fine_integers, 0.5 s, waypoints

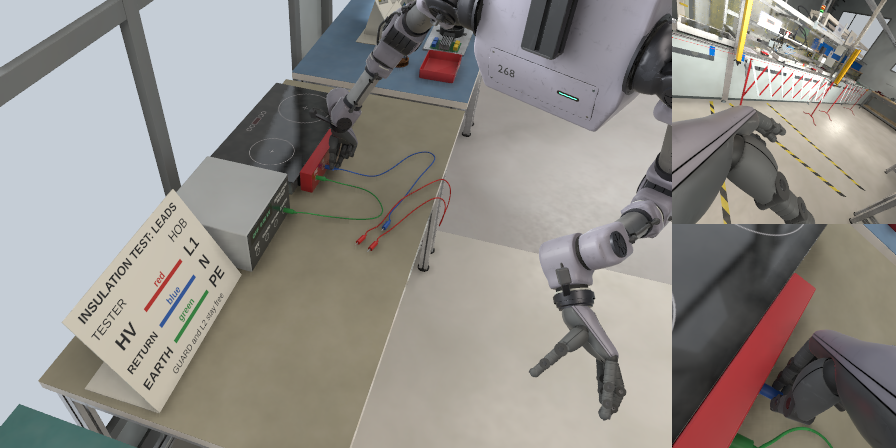R -50 -647 44, 48 18 -86, -81 -30 -51, 5, tips 13 29 125, 21 50 126, 5 48 126, -12 43 56, -28 40 51. L 361 310 331, 83 10 -55, 17 -98 8, 96, tips 15 12 123, 26 -105 124, 5 -106 125, -16 -106 122, -40 -102 103. Base. Camera 971 389 1158, -51 -52 -69, -71 71 0
-5005,-64678,4376,-21891,15281,-4217,495,1342,2925,12495,2065,5014,12557,500,4827,12630,-1180,4319,5592,-2773,4007,5090,36086,30985,33076,-27428,-2958,-14902,9600,1503,1198,12309,2592,-10542,12444,500,-10618,12530,-1612,-10641,12165,-3973,-10203,10318,0,0,0

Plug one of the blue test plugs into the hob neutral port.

-4014,-65468,4824,-24731,17111,-1939,0,1821,6073,11280,1973,3307,11786,500,3397,11673,-1163,4246,5577,-2733,3936,5162,36141,30896,33041,-27432,-2964,-14913,9600,1500,1195,12310,2592,-10540,12445,500,-10616,12531,-1612,-10642,12165,-3972,-10202,10318,26,14,2
